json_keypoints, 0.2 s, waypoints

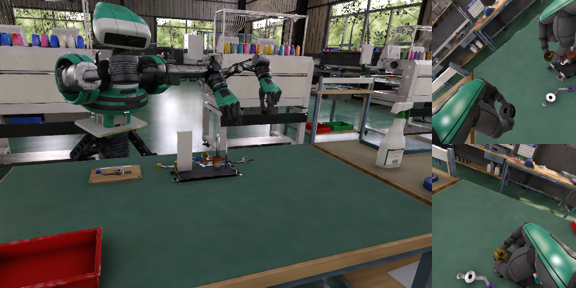R 630 89 182, 21 27 -94, 76 -65 -1, 12, tips 15 28 124, 15 64 125, 6 45 63, -10 43 56, -22 42 51. L 667 259 204, 0 0 -100, -81 59 0, 15, tips 15 -26 124, 16 -68 125, 7 -45 63, -10 -43 56, -22 -42 51. Base. Camera 1130 -818 428, -52 79 -31, 83 56 3
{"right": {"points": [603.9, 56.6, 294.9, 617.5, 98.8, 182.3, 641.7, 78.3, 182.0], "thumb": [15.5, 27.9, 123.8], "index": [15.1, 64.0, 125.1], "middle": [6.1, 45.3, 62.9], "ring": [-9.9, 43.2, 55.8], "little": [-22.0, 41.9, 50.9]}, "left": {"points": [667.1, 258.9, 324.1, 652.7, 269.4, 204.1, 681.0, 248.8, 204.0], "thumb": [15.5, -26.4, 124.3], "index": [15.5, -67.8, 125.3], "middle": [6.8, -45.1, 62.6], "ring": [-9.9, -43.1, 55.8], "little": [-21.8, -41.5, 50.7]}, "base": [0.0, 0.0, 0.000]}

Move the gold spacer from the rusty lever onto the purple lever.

{"right": {"points": [615.1, 97.0, 274.1, 629.9, 137.8, 161.8, 646.4, 126.5, 161.6], "thumb": [16.4, 38.3, 121.0], "index": [16.5, 52.8, 122.0], "middle": [6.0, 45.4, 62.9], "ring": [-10.1, 43.1, 55.9], "little": [-21.8, 41.8, 50.5]}, "left": {"points": [666.6, 258.9, 324.4, 658.2, 264.9, 204.5, 674.4, 253.2, 204.4], "thumb": [16.1, -39.9, 121.1], "index": [17.7, -53.4, 121.1], "middle": [6.8, -45.1, 62.5], "ring": [-10.0, -43.3, 55.8], "little": [-21.4, -41.5, 50.6]}, "base": [0.0, -0.1, 0.000]}
